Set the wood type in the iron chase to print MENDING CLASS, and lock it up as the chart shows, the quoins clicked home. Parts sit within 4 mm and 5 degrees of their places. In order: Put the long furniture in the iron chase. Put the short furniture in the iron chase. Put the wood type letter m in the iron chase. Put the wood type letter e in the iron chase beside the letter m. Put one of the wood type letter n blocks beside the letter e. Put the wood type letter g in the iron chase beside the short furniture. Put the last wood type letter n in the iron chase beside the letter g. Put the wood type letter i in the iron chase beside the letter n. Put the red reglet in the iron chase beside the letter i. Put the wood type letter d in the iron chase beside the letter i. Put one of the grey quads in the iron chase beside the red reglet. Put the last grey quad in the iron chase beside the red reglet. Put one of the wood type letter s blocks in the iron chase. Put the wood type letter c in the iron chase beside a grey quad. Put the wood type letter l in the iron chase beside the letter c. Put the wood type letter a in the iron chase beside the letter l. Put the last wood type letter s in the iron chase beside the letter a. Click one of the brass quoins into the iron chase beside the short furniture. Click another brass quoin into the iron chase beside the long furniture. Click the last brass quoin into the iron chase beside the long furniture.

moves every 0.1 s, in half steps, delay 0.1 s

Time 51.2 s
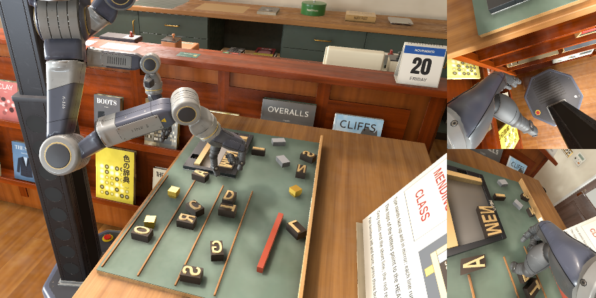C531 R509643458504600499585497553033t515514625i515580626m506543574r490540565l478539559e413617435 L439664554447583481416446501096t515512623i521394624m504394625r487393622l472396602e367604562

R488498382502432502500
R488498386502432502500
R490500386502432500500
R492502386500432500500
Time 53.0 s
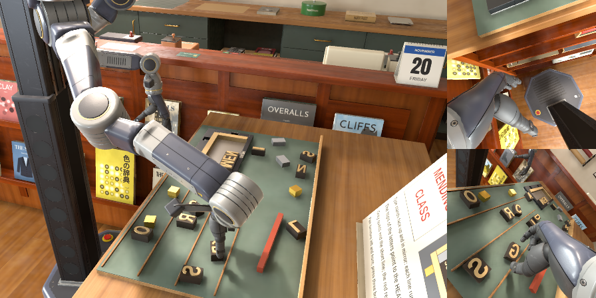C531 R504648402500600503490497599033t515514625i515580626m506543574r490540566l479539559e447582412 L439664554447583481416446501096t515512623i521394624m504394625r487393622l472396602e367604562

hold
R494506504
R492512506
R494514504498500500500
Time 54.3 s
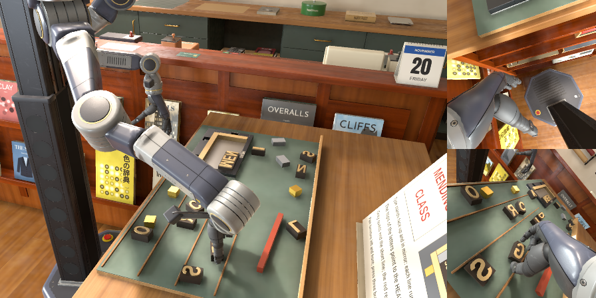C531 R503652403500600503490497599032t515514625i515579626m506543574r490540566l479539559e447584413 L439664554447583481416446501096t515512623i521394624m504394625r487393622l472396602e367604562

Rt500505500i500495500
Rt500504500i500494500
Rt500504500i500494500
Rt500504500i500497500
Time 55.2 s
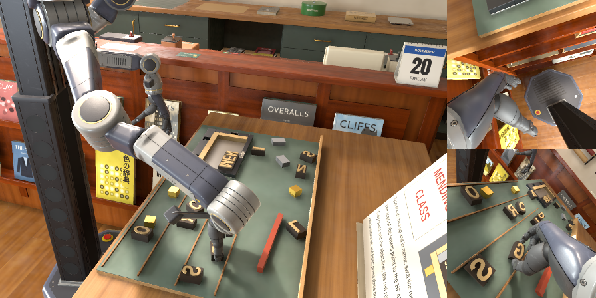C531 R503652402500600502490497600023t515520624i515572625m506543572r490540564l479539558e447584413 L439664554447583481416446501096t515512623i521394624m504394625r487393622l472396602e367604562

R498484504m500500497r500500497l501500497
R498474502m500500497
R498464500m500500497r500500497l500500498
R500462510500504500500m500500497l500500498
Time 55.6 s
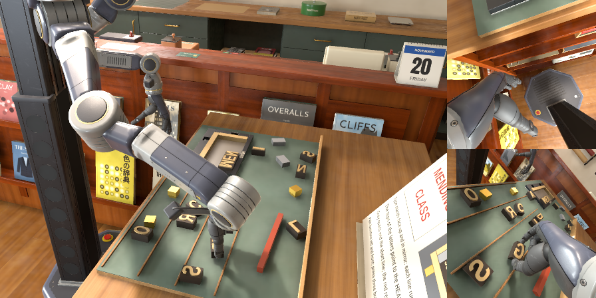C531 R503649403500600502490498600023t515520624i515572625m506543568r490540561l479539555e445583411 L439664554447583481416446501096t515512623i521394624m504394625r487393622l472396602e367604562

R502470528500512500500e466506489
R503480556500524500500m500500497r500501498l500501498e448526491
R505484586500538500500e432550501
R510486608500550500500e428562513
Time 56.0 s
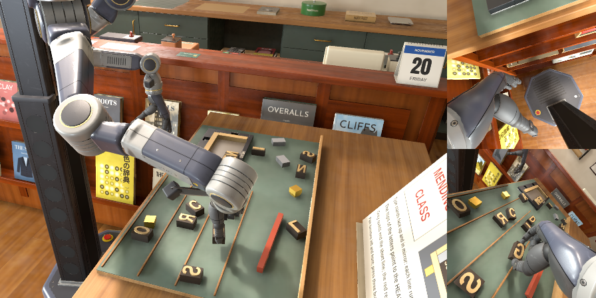C531 R504643411500600502504498600023t515520624i515572625m506543565r490541558l479540553e434589410 L439664554447583481416446501096t515512623i521394624m504394625r487393622l472396602e367604562

R512488622500556498500m500501499r499501498l500501499e432564525
R512490630502558498500e443562535
R512492632502560500500
R514494630502560500500m500501499r500502499l500501499
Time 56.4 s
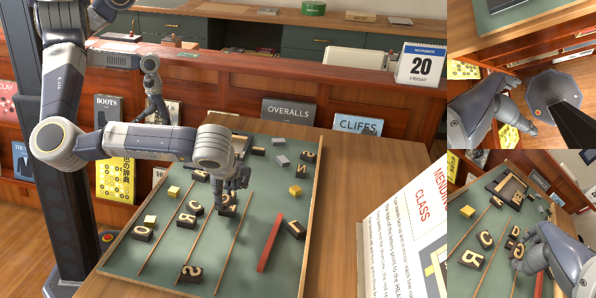C531 R507641437501600501545498589023t515520624i515572625m506544563r490542556l478541551e422602417 L439664554447583481416446501096t515512623i521394624m504394625r487393622l472396602e367604562

R514494630500560498500
R512496630500560500500
R512496632502560500500
R514498630502560498500
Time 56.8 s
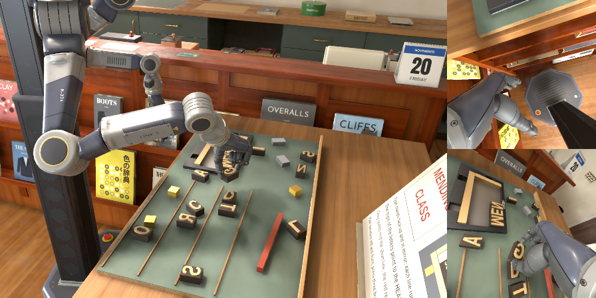C531 R511641466501600501580499560024t515520624i515572625m506545563r490543556l478542551e421613430 L439664554447583481416446501096t515512623i521394624m504394625r487393622l472396602e367604562

R514500628500560498500
R512502624500558500500e557522563
R512504614500554500500e573504547
R512506604498550500500e587490545
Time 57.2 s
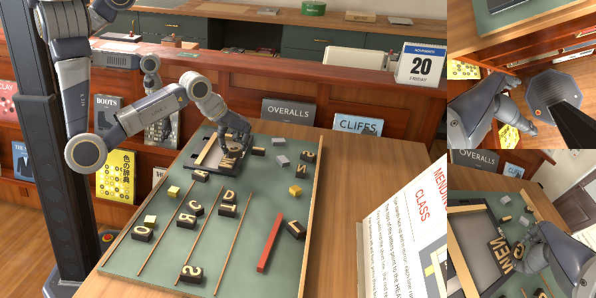C531 R514641494502600501598498521024t515520624i515572625m506545562r490543556l478542551e433618443 L439664554447583481416446501096t515512623i521394624m504394625r487393622l472396602e367604562

R512506602498548498500e593484557
R512508604500548498500e595478573
R507510592500542498500
R503512566500530498500
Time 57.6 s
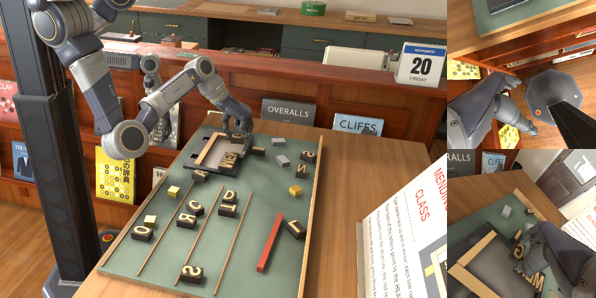C531 R517643516502600499599498485024t515520624i515572625m506545562r490543556l478542551e452614457 L439664554447583481416446501096t515512623i521394624m504394625r487393622l472396602e367604562

R501512538502518498500
R498506514
hold
hold
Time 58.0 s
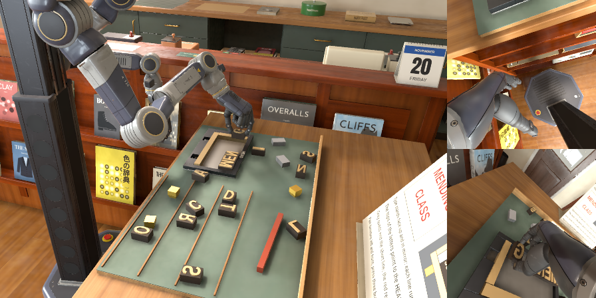C531 R518645523503600499596497473024t515520624i515572625m506545562r490543556l478542551e455613462 L439664554447583481416446501096t515512623i521394624m504394625r487393622l472396602e366604562

hold
hold
hold
R498500498
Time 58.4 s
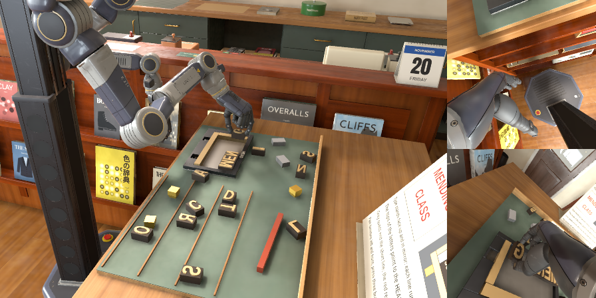C531 R518645523503600499596497474024t515520624i515572625m506545562r490543556l478542551e455613462 L439664554447583481416446501096t515512623i521394624m504394625r487393622l472396602e367604562

hold
hold
hold
R498510498504500500500
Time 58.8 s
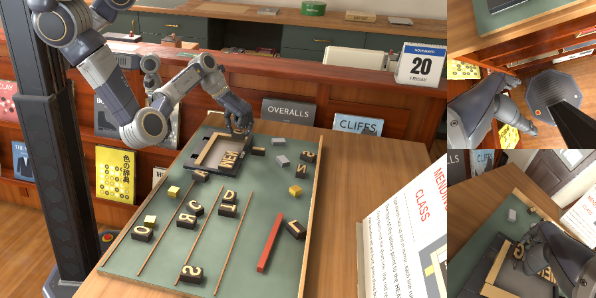C531 R518645522503600499596497474024t515520624i515572625m506545562r490543556l478542551e455613462 L439664554447583481416446501096t515512623i521394624m504394625r487393622l472396602e367604562

R498522496508500498500
R498526496506500498500
R498522500
R502516504
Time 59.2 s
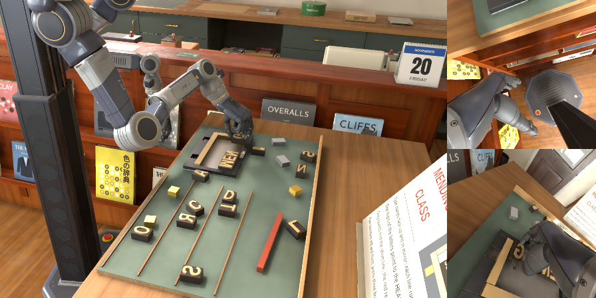C531 R518650522503600503596497474024t515520624i515572625m506545562r490543556l478542551e451615461 L439664554447583481416446501096t515512623i521394624m504394625r487393622l472396602e367604562

R504508504
R504502504
hold
hold
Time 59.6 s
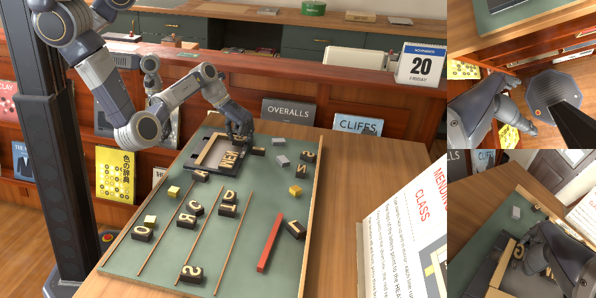C531 R519651523504600503596497474024t515520624i515572625m506545562r490543556l478542551e451615461 L439664554447583481416446501096t515512623i521394624m504394625r487393622l472396602e367604562

hold
Rt501506499i501494499
R498500498t500501500i500500501
Rt500498500i500502500
R498498500t500497500i500503500
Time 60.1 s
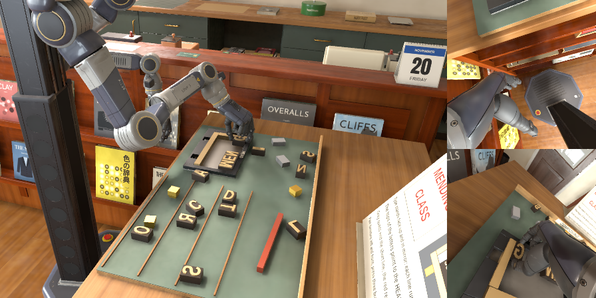C531 R519651523504600503596497474025t515519624i515573626m506545562r490543556l478542551e451615461 L439664554447583481416446501096t515512623i521394624m504394625r487393622l472396602e367604562

R498486500t500496500i500504499
R500470498500498500500t500495500i500506500m500499503r500499502l500499501
R508464492498490500500t500497500m500499506r500496504l501497503
R520470482496478500500t500499500i500502500r500499505l500499504e514486474
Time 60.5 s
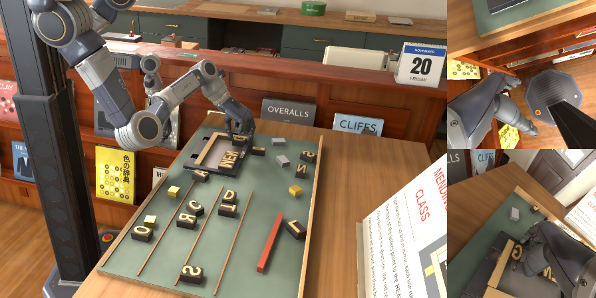C531 R519647522504600503597497475032t515515624i515578626m506545564r490543557l478541551e453614460 L439664554447582481416446501096t515512623i521394624m504394625r487393622l472396602e367604562

R539478463492456500500m500500506r500499503l500499503
R557484447488438500500m500500506r500501505l500499506
R567490439488430500500
R569494437488426498500m500500503
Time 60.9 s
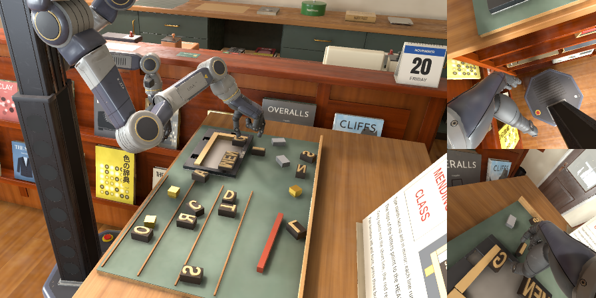C531 R529643513503600497599498512032t515514624i515579625m506544572r490541562l478539557e455609449 L439664554447583481416446501096t515512623i521394624m504394625r487393622l472396602e367604562

R569496437488424494500r500500502e523452436
R567498437488426492500
R563500441490432490500
R557502445492438490500r500499501e528452474
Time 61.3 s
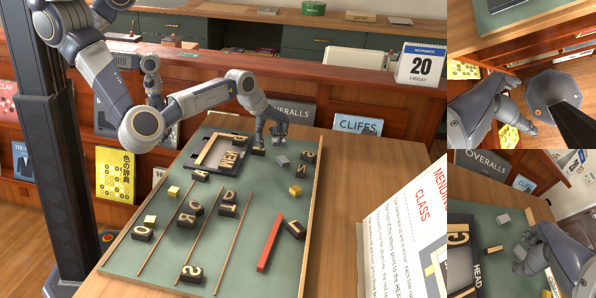C531 R545643499510599490578498563032t515514624i515579625m506544574r490541565l478539559e461599437 L439664554447583481416446501096t515512623i521394624m504394625r487393622l472396602e366604562

R555504447494440490500e532456490
R553506447496442490500e534466509
R549508453496444490500e538472525
R537514465498456490500e534478531
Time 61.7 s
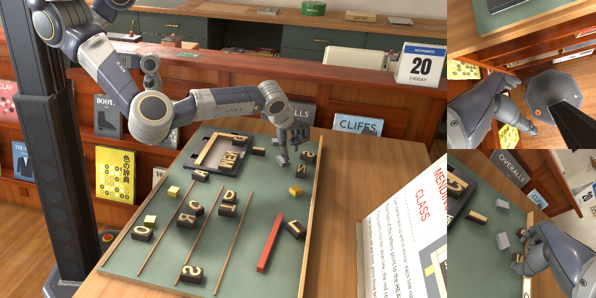C531 R557645487521598492543498590032t515514624i515579625m506544574r490540566l478539559e468590438 L439664554447583481416446501096t515512623i521394624m504394625r487393622l472396602e366604562

R524518480500472492500
R508512492498486496500
hold
R498498500500500500500
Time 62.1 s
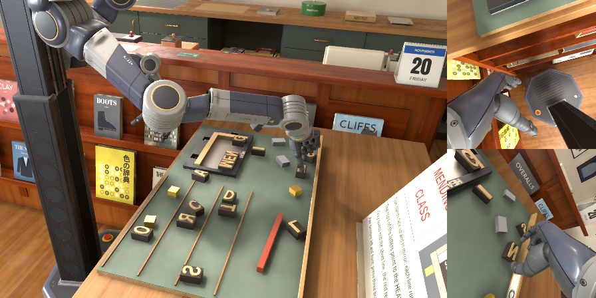C531 R562648483526597496525497597032t515514624i515579625m506544574r490540566l478539559e471589442 L439664554447583481416446501096t515512623i521394624m504394625r487393622l472396602e366603562

hold
hold
R496510500
R496522500
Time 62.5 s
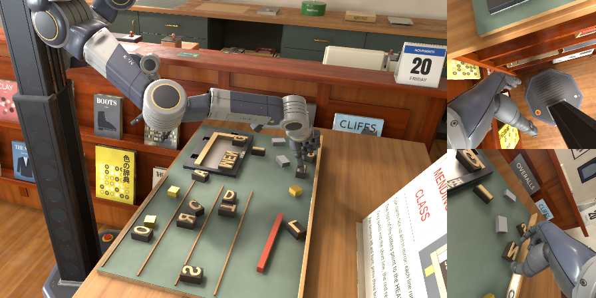C531 R562648483526597496525497597032t515514624i515579625m506544574r490540566l478539559e471589443 L439664554447583481416446501096t515512623i521394624m504394625r487393622l472396602e366603562

R496524502498502500500
R496516502
R498508500
hold
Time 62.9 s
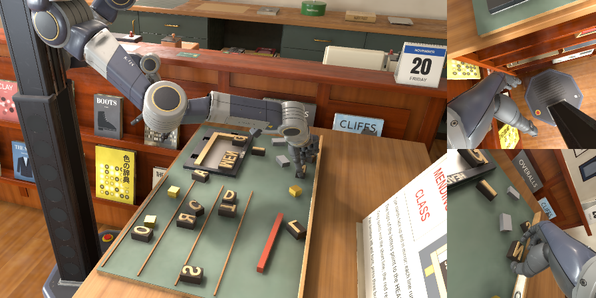C531 R562652483525597495526498597032t515514624i515579625m506544574r490540566l478539559e471590444 L439664554447583481416446501096t515512623i521394624m504394625r487393622l472396602e366603562

hold
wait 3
R498496502
hold
hold
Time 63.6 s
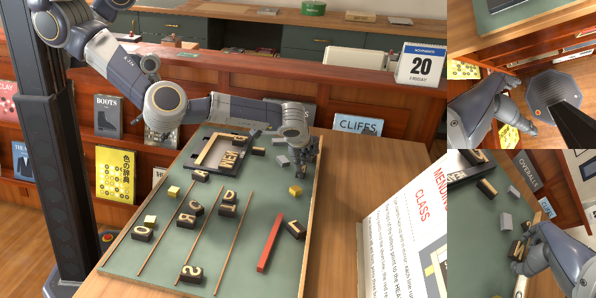C531 R562652483525597495526498597032t515514624i515579625m506544574r490540566l478539559e471590444 L439664554447583481416446501096t515512623i521394624m504394625r487393622l472396602e366603562

hold
Rt500505500i500495500
hold
Rt500505500i500495500
Rt500504500i500495500
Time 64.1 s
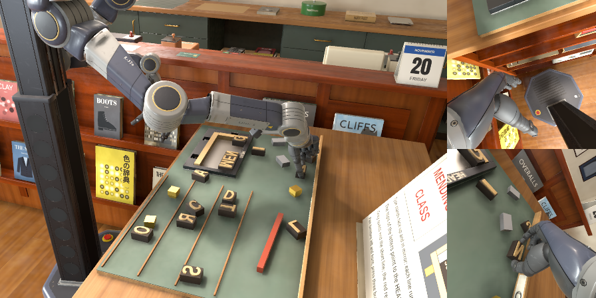C531 R562652483525597495526498597025t515519624i515574626m506544574r490540566l478539559e471590444 L439664554447583481416446501096t515512623i521394624m504394625r487393622l472396602e366603562

Rt500504500i500495500
Rt501500500i500498500
Rt501504499i501495499r500500499
Rt500509498i501490498m500500497r500500497l501501498
Rt500512498i501489498l501501497
Rm500500497r500500497
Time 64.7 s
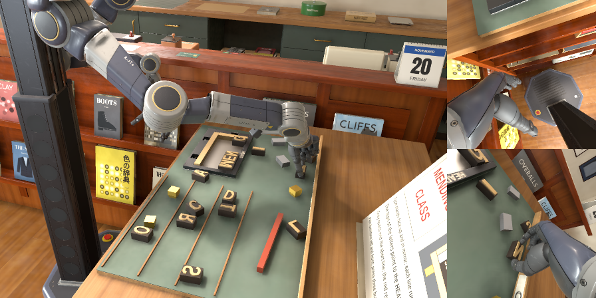C531 R562652483525597495526498597024t515520624i515572625m506544572r490540564l479539558e471590444 L439664554447583481416446501096t515512623i521394624m504394625r487393622l472396602e366603562

R496492500t501512498i501488498m500500497r500500497l501501498
R496484500m500500497r500500497l501500498
R498474502m500500497r500500497l500500498
R498464502
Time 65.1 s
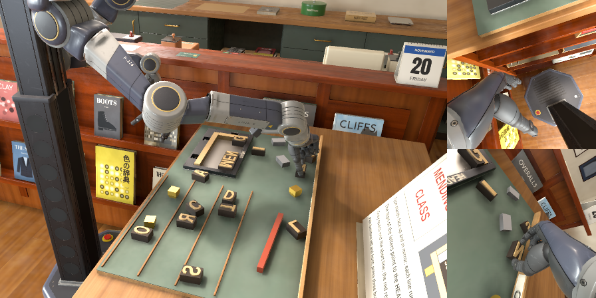C531 R562650483525597495526498596023t515520624i515572625m506544568r490540561l479540555e471590443 L439664554447583481416446501096t515512623i521394624m504394625r487393622l472396602e366603562

R492462504500504500500m500500497r500501497l500500498
R482466510500514500500
R466476523500530500500m500500497l500501498
R451486537500544500500e452544477
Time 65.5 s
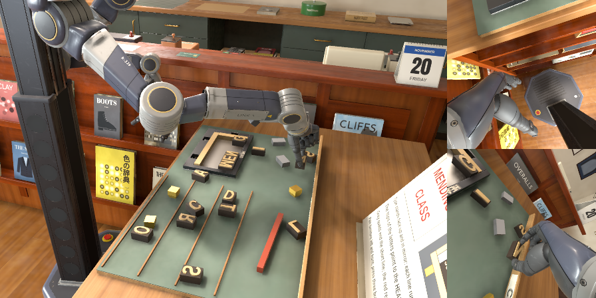C531 R560643484525597493534498594023t515520624i515572625m506544565r490541558l479540553e467591437 L439664554447582481416446501096t515512623i521394624m504394625r487393622l472396602e366603562

R441488547500554500500m500501498r499501499l500501499e448560499
R439488549500560500500e454556513
R439490549500564500500
R435494551500568500500r500501499l500501499
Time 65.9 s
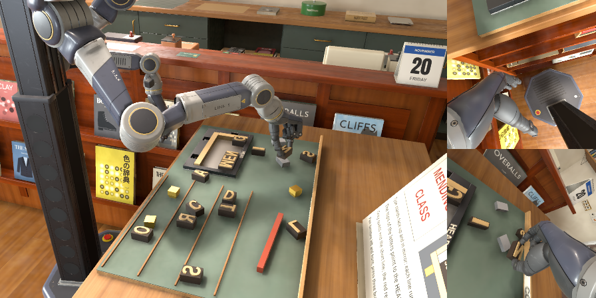C531 R547641494520597484569498573024t515520624i515572625m506545563r490542557l478541552e457603439 L439664554447583481416446501096t515512623i521394624m504394625r487393622l472396602e366603562

R429498555500572500500
R425500555500574500500
R425502555498576500500
R427504555498574500500e523508578
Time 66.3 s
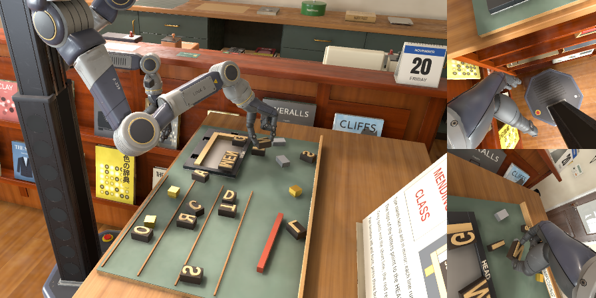C531 R531640505509597477596497526024t515520624i515572625m506545563r490542556l478542551e454611452 L439664554447583481416446501096t515512623i521394624m504394625r487393622l472396602e367603562

R429508553498572502500e529498580
R443516541498558502500
R460522527498538502500
R478518512498520502500
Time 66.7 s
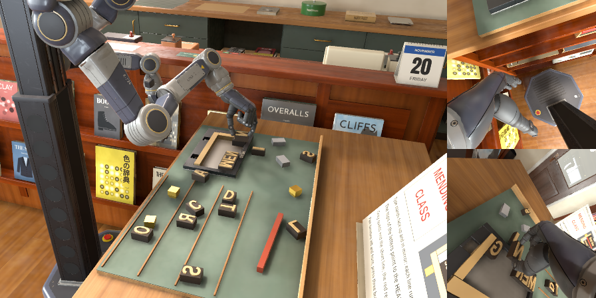C531 R517643515498597475598497479024t515520624i515572625m506545563r490542556l478542551e458611466 L439664554447583481416446501096t515512623i521394624m504394625r487393622l472396602e367604562

hold
hold
hold
hold
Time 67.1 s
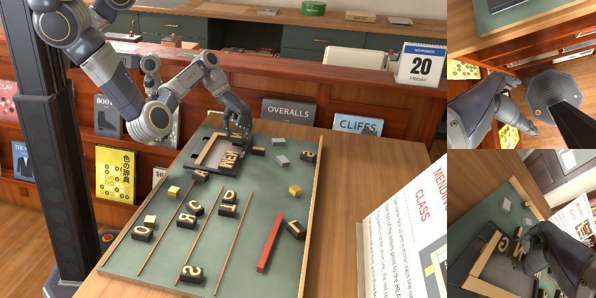C531 R516645516495597474596498474024t515520624i515572625m506545563r490542556l478542551e458611467 L439664554447583481416446501096t515512623i521394624m504394625r487393622l472396602e367604562

R498510498506498498500
R498522496510498498500
R498526496508498498500
R500522498
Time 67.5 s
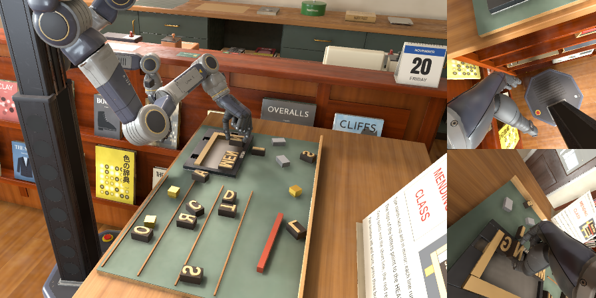C531 R516648516497598479597498475024t515520624i515572625m506545563r490542556l478542551e455614465 L439664554447583481416446501096t515512623i521394624m504394625r487393622l472396602e367604562

R502516502
R504508506
R502502504
hold
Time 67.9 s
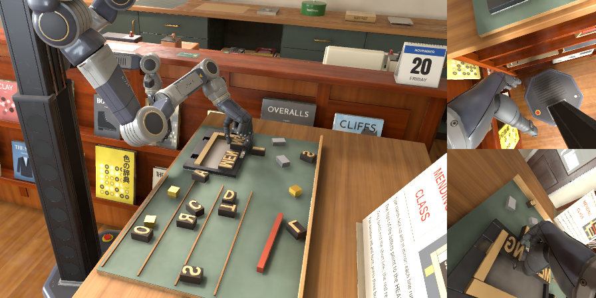C531 R517651516497598479597498475024t515520624i515572625m506545563r490542556l478542551e454614465 L439664554447582481416446501096t515512623i521394624m504394625r487393622l472396602e367604562

hold
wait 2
R500500500
hold
hold
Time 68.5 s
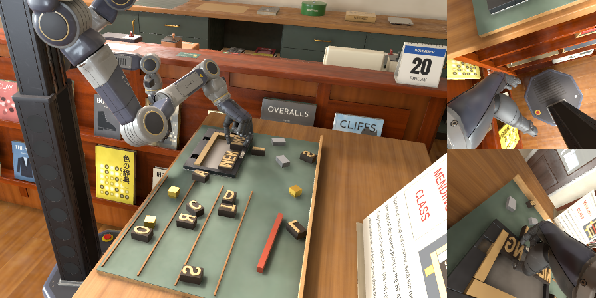C531 R517651516497598479597498475024t515520624i515572625m506545563r490542556l478542551e454614465 L439664554447583481416446501096t515512623i521394624m504394625r487393622l472396602e367604562

R498500500t500509499i502491499
Rt500503500i501497500
Rt500499500i500501500
R498498500t500498500i499502500
R498486498t500497500i499503500
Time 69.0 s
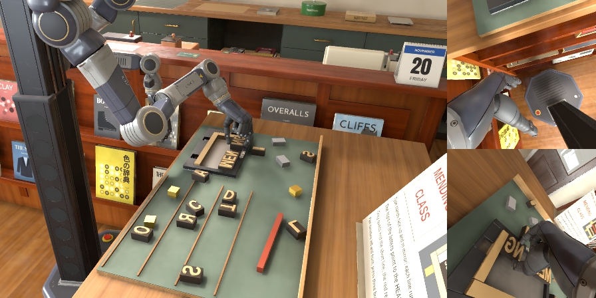C531 R517651516497598479597498475026t515518624i515573626m506545563r490542556l478542551e454614465 L439664554447583481416446501096t515512623i521394624m504394625r487393622l472396602e367604562

R502472496t500496500i500504500
R528472484510498498500t500498500i500505500m500499502r500499502l500499501
R558480469522496494500m500499506r500499504l501498503e499496466
R571496461526496494500i500501500l501498506
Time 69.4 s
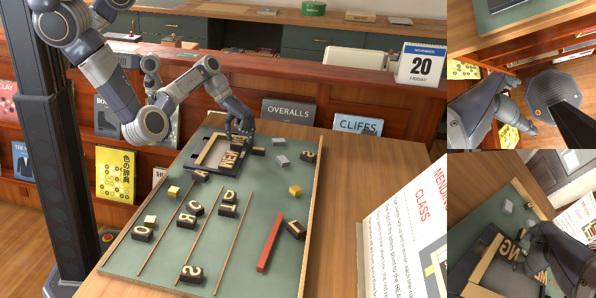C531 R521647514499599485597498476031t515515624i514578626m506544564r490542557l478541552e455613462 L439664554447583481416446501096t515512623i521394624m504394625r487393622l472396602e367604562

R565508463524496494500m500500506r500499506l500499504
R540506477516498494500i501500500m500500506
Rr500499505l500500502
Rr500500502
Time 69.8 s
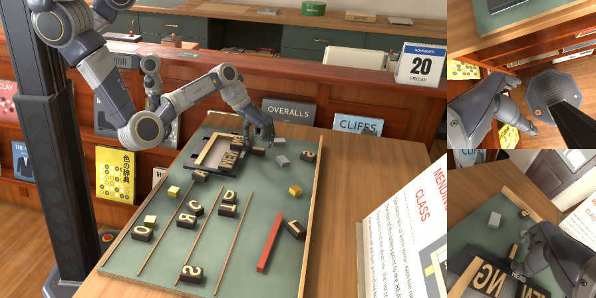C531 R533647508502600499597497478031t515515624i515578626m506544572r490541563l478540556e453613458 L439664554447583481416446501096t515512623i521394624m504394625r487393622l472396602e367604562

Rr500500502
R498500500l501500502
hold
hold
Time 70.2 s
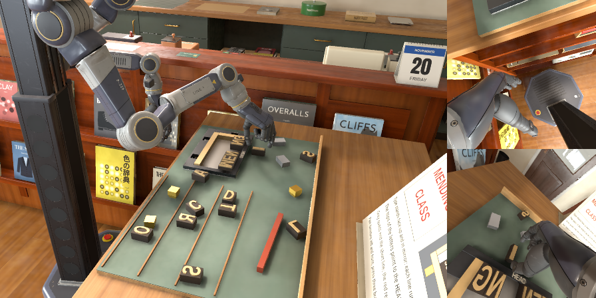C531 R533648508503600499597497478031t515515624i515579626m506544574r490540566l479540559e453613458 L439664554447583481416446501096t515512623i521394624m504394625r487393622l472396602e367604562

R498500500l500499501
hold
R498500500
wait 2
R498506498
R498514494500498502500
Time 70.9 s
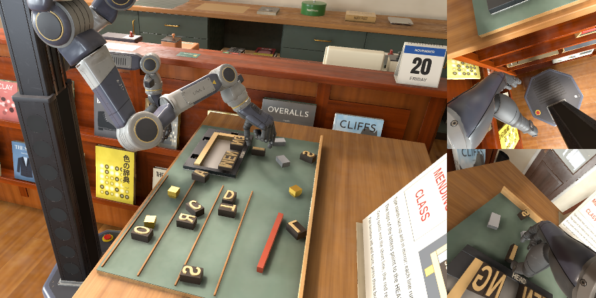C531 R533648508503600499597497478031t515515624i515579626m506544574r490540566l479539560e453614458 L439664554447583481416446501096t515512623i521394624m504394625r487393622l472396602e367604562

R498516496
R498512498500500500500
R498512500
R498510500
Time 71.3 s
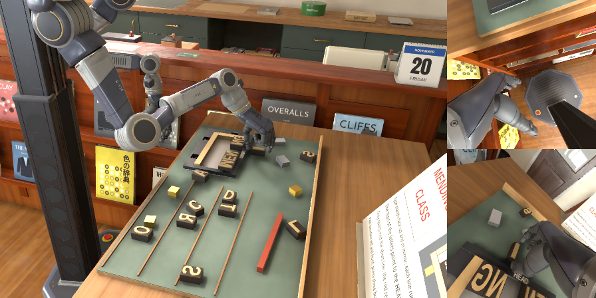C531 R533652508502600499598498478031t515515624i515579626m506544574r490540566l479539560e452614458 L439664554447583481416446501096t515512623i521394624m504394625r487393622l472396602e367604562

R498506500
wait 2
Rt500498500
Rt500503500i500495499
Rt500504500
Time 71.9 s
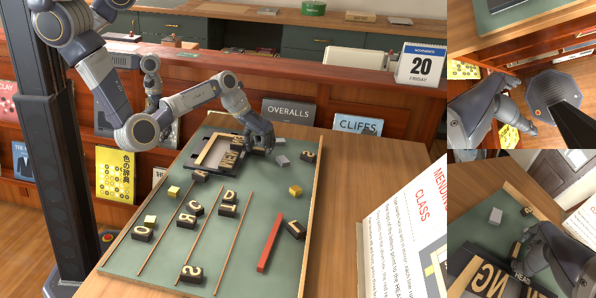C531 R533653508502600499598498478029t515517624i515578626m506544574r490540566l479539560e451614458 L439664554447583481416446501096t515512623i521394624m504394625r487393622l472396602e367604562

R498498500t500504500i500495500
Rt500504500i500496500
Rt500501500i500499500
Rt500505499i500495499m500500499r500500499l500501498
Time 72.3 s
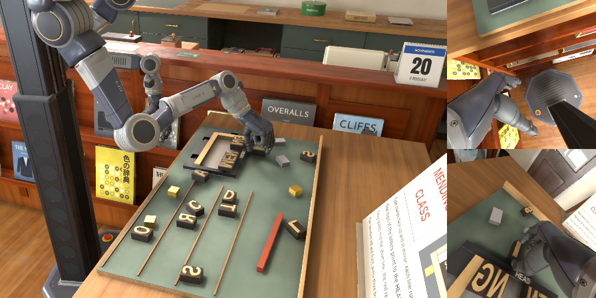C531 R533653508502600499598498478024t515520624i515574625m506544574r490540566l479539560e451615458 L439664554447583481416446501096t515512623i521394624m504394625r487393622l472396602e367604562

Rt501510498i501491498m500500497r500500497l501500497
Rt501511498i501490498
Rt500511498i501489498m500500497r500500497l501501497
R498490500m500500497r500500497l501501497
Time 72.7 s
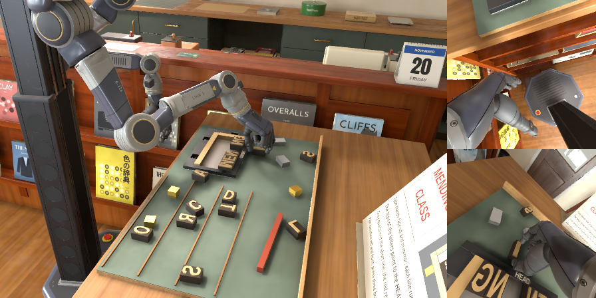C531 R533653508502600499598498478023t515521624i515573625m506544571r490540563l479539557e451614458 L439664554447583481416446501096t515512623i521394624m504394625r487393622l472396602e367604562

R498480500m500500497
R498470500t501511498m500500497r500500497l500500498
R492464500
R462466503500502500500m500500497r500501497l500500498
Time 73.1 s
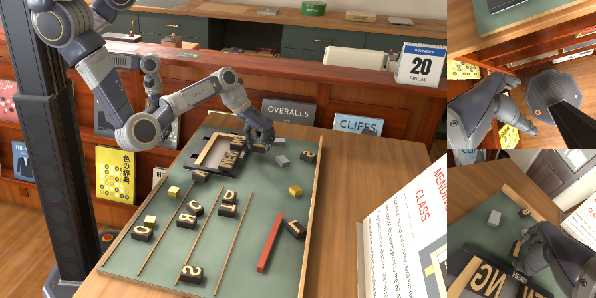C531 R533648508502600499598498478023t515521624i515573625m506544567r490540560l479540554e453614458 L439664554447583481416446501096t515512623i521394624m504394625r487393622l472396602e367604562

R428478503500506500500e468518494
R412494505500508500500
R418506505500506500500m500501497r499501498l500501499
R450506503
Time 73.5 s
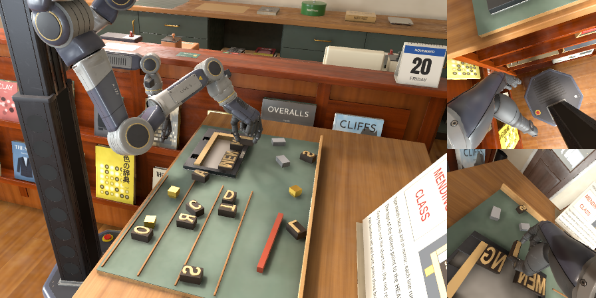C531 R518644509503600499597497474023t515521624i515573625m506544565r490541558l479540553e442619457 L439664554447583481416446501096t515512623i521394624m504394625r487393622l472396602e366604562

R482502500
Rr500501499l500501499
hold
R498502500
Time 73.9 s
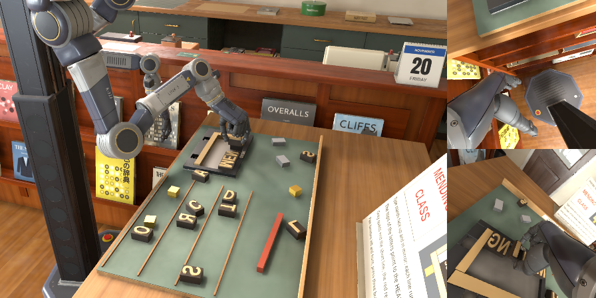C531 R514645509502600499596498474023t515521624i515573625m506545563r490542556l478541551e441620458 L439664554447582481416446501096t515512623i521394624m504394625r487393622l472396602e367604562

R496510500506502498500
R494522498514504498500
R496526498510502498500
R498522500
